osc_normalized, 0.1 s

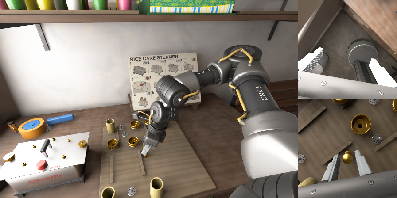R 447 -257 67, 23 21 -95, 69 -72 1, 36. L 361 396 281, 0 0 -100, 10 -99 0, 110. Base. Head -34 32. Camera 124 -50 541, 70 -48 -52, -56 -83 0

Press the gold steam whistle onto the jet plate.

[0.000, 0.000, 0.000, 0.000, 0.000, 0.000, 1.00, 0.000, 0.000, 0.000, 0.000, 0.000, 0.000, -1.00, 0.000, 0.000, 0.000, 0.000, 0.000]
